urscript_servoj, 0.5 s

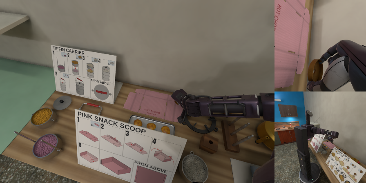R joints 78 60 -120 112 3 -50 59, 492 -264 124, 30 -43 -85, 85 53 3, 28, tips 13 11 104, 13 66 105, 5 38 53, -9 35 47, -18 35 43. Torso joints 797. Base. Camera 126 -10 691, 62 -5 -78, -8 -100 0
servoj([1.3588, 1.0492, -2.0992, 1.9574, 0.0566, -0.8642, 1.0356])
rq_move(167)
set_thumb([0.013, 0.011, 0.104])
set_index([0.013, 0.066, 0.105])
set_middle([0.005, 0.038, 0.053])
set_ring([-0.009, 0.035, 0.047])
set_little([-0.018, 0.035, 0.043])
set_torso([0.797])
set_base([0.000, 0.000, 0.0000])

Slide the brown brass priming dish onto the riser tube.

servoj([1.4566, 1.3030, -2.0394, 2.0129, 0.2993, -1.0005, 0.9641])
rq_move(216)
set_thumb([0.013, 0.023, 0.103])
set_index([0.014, 0.053, 0.103])
set_ring([-0.009, 0.036, 0.047])
set_base([0.000, 0.000, -0.0001])
